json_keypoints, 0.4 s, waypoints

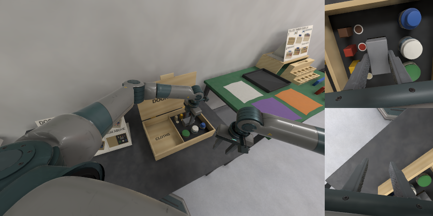R 462 -160 163, 0 0 -100, 5 100 0, 49. L 656 39 63, 0 0 -100, -70 -71 0, 43. Base. Head 22 48. Camera 130 29 747, 62 25 -75, 38 -93 0
{"right": {"points": [461.9, -159.4, 283.2, 460.2, -194.4, 163.3, 463.9, -125.1, 163.1]}, "left": {"points": [656.4, 39.3, 182.9, 634.3, 16.8, 62.9, 678.6, 61.6, 62.9]}, "base": [0.0, 0.0, 0.000], "head": [0.385, 0.837]}

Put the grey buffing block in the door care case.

{"right": {"points": [461.9, -159.3, 283.2, 460.2, -194.5, 163.3, 463.9, -125.2, 163.0]}, "left": {"points": [656.6, 38.2, 175.5, 635.8, 17.7, 55.6, 677.2, 58.7, 55.5]}, "base": [-0.1, 0.1, 0.000], "head": [0.383, 0.837]}
